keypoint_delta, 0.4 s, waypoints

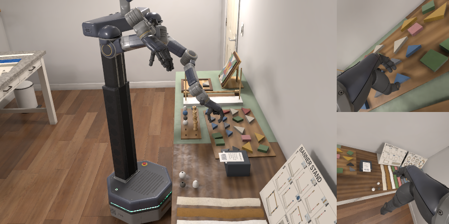R -52 471 1378, 3 100 -2, 80 -3 -60, 96, tips 15 -12 123, 21 106 124, 4 106 125, -13 107 122, -28 104 102. L 245 953 1721, 1 100 0, -100 1 -2, 36, tips 15 -21 124, 24 -73 125, 6 -73 125, -10 -40 66, -21 -39 59. Base. Camera 1009, -2 46 89, 100 4 0

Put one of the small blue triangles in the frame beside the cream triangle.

R500500500500500500500500500t500500500 L500527500501499499492501499t500500500r500500499l500500500 B500500500
